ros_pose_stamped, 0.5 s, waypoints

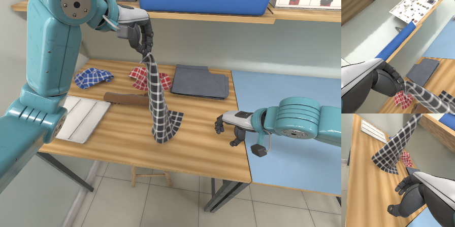R 461 -129 892, 0 0 -100, 76 65 0, 41, tips 15 19 124, 21 75 125, 4 75 125. L 550 142 1123, 28 -8 -96, -92 27 -29, 0, tips 15 -42 122, 21 -56 125, 4 -55 124. Base. Head 9 49. Camera 159 12 1324, 65 10 -75, 15 -99 0
right_pose: {position: {x: 0.4610, y: -0.1286, z: 0.8921}, orientation: {x: 0.420, y: 0.908, z: 0.002, w: 0.001}}
right_gripper: {position: 0.0414}
right_thumb: {thumb_x: 0.0153, thumb_y: 0.0188, thumb_z: 0.1242}
right_index: {index_x: 0.0210, index_y: 0.0754, index_z: 0.1251}
right_middle: {middle_x: 0.0040, middle_y: 0.0751, middle_z: 0.1252}
left_pose: {position: {x: 0.5500, y: 0.1422, z: 1.1227}, orientation: {x: -0.591, y: 0.793, z: -0.119, w: 0.090}}
left_gripper: {position: 0.0000}
left_thumb: {thumb_x: 0.0154, thumb_y: -0.0422, thumb_z: 0.1223}
left_index: {index_x: 0.0206, index_y: -0.0563, index_z: 0.1246}
left_middle: {middle_x: 0.0039, middle_y: -0.0552, middle_z: 0.1236}
base: {forward: 0.0000, left: 0.0000, turn_left: 0.000}
head: {pan: 0.151, tilt: 0.851}

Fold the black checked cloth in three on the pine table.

right_pose: {position: {x: 0.4601, y: -0.1288, z: 0.8928}, orientation: {x: 0.420, y: 0.908, z: 0.002, w: 0.001}}
right_gripper: {position: 0.0426}
right_thumb: {thumb_x: 0.0154, thumb_y: 0.0186, thumb_z: 0.1242}
right_index: {index_x: 0.0209, index_y: 0.0748, index_z: 0.1252}
right_middle: {middle_x: 0.0040, middle_y: 0.0752, middle_z: 0.1252}
left_pose: {position: {x: 0.5496, y: 0.1420, z: 1.1223}, orientation: {x: -0.591, y: 0.793, z: -0.119, w: 0.090}}
left_thumb: {thumb_x: 0.0170, thumb_y: -0.0558, thumb_z: 0.1165}
left_index: {index_x: 0.0201, index_y: -0.0459, index_z: 0.1204}
left_middle: {middle_x: 0.0041, middle_y: -0.0523, middle_z: 0.1223}
base: {forward: 0.0006, left: 0.0003, turn_left: 0.000}
